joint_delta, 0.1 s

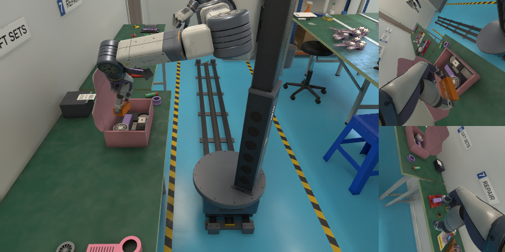R joints 53 70 -56 131 78 -49 -22, 449 -165 224, 33 5 -94, 25 96 15, 31, tips 15 15 124, 15 78 126, 6 43 74, -10 40 66, -22 39 59. L joints 74 127 -90 112 129 -63 -101, 248 541 204, 19 16 -97, -38 92 8, 45, tips 16 3 125, 22 -71 126, 6 -44 74, -10 -40 66, -21 -39 60. Torso joints 733. Camera -325 1088 671, 39 -70 -60, -87 -49 0

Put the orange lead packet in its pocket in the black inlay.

R500499500499499500500499t500500500i500500500m500500500r500500500l500500500 L501499413552489615537485t500496501i500503499m500500501r500500500l500500499
